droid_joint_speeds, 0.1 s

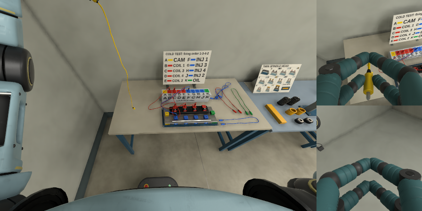R joints 43 71 -1 136 28 -10 105, 396 -172 1714, 51 60 61, -1 -71 70, 0, tips 19 -3 129, 19 6 130, -19 5 130, -19 -5 130. L joints 105 18 -38 59 51 -105 104, 634 189 1591, 65 -13 -74, -20 -98 0, 0, tips 19 5 131, 19 -6 131, -19 -13 132, -19 11 132. Torso joints 936. Base. Head -2 52. Camera 129 -4 1629, 61 -2 -79, -4 -100 0

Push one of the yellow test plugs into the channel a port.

[0.00, 0.00, 0.00, 0.00, 0.00, 0.00, 0.00, 1.00, 0.000, 0.000, 0.000, 0.000, 0.000, 0.000, 0.000, 0.000, 0.000, 0.000, 0.000, 0.000, 0.00, 0.00, 0.00, 0.00, 0.00, 0.00, 0.00, 1.00, 0.000, 0.000, 0.000, 0.000, 0.000, 0.000, 0.000, 0.000, 0.000, 0.000, 0.000, 0.000, 0.000, 0.000, 0.000, 0.00, 0.00, 0.00]
